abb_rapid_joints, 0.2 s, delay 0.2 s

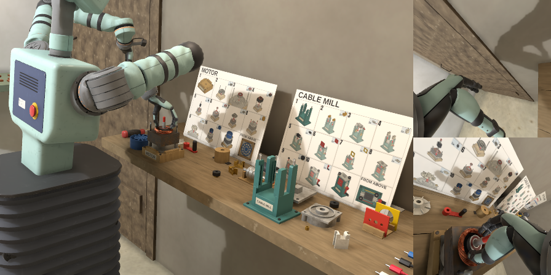R joints 111 21 -94 101 -142 124 -75, 423 10 120, -1 -2 -100, 68 -74 1, 40, tips 12 14 105, 18 66 105, 3 68 105. L joints 130 83 -116 114 -133 104 -106, 483 351 262, 0 0 -100, -56 -83 0, 81, tips 13 10 103, 18 -89 104, 3 -90 105. Torso joints 252. Base. Camera -532 -1280 612, 64 70 -32, 75 -66 6
T_ROB_R: MoveAbsJ [110.5,20.6,-94.5,100.6,-141.6,123.6,-75.0], vmax, fine, tool0;
T_ROB_R: g_MoveTo 39.9;
T_ROB_R: Set_thumb [12.3,14.2,104.5];
T_ROB_R: Set_index [17.8,65.5,105.1];
T_ROB_R: Set_middle [3.2,67.8,105.5];
T_ROB_L: MoveAbsJ [130.3,83.5,-116.1,114.2,-133.0,104.3,-106.3], vmax, fine, tool0;
T_ROB_L: g_MoveTo 80.6;
T_ROB_L: Set_thumb [12.8,10.4,103.3];
T_ROB_L: Set_index [17.8,-89.1,104.2];
T_ROB_L: Set_middle [3.4,-89.6,105.2];
Set_torso [252.1];
Set_base [0.0,0.0,0.0];

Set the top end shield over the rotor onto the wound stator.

T_ROB_R: MoveAbsJ [115.6,23.2,-92.2,101.4,-138.0,125.8,-78.6], vmax, fine, tool0;
T_ROB_R: g_MoveTo 40.1;
T_ROB_R: Set_thumb [13.0,13.5,104.8];
T_ROB_R: Set_index [18.1,65.0,105.4];
T_ROB_R: Set_middle [3.0,65.3,105.5];
T_ROB_L: MoveAbsJ [130.5,83.6,-116.1,114.4,-133.1,104.6,-106.5], vmax, fine, tool0;
T_ROB_L: Set_thumb [12.7,10.3,103.3];
T_ROB_L: Set_index [17.8,-89.0,104.3];
T_ROB_L: Set_middle [3.4,-89.5,105.2];
Set_base [0.0,0.1,0.0];
